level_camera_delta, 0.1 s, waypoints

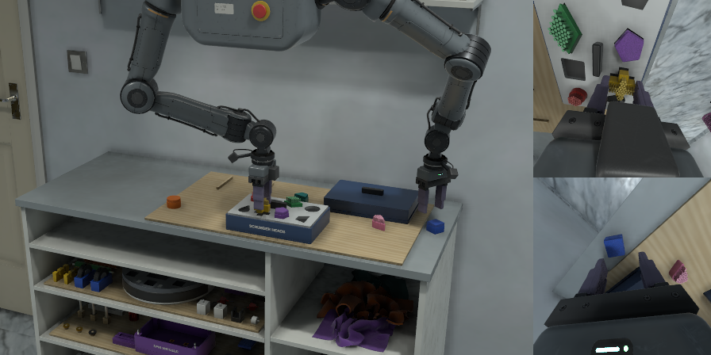R 492 849 2085, 0 100 0, -84 -1 -54, 56. L -7 832 2065, 0 100 0, -39 0 -92, 45. Base. Camera 928, 0 34 94, 100 -1 0

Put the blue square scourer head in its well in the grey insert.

R518516498500501500500 L500499500500500500490 B500500500
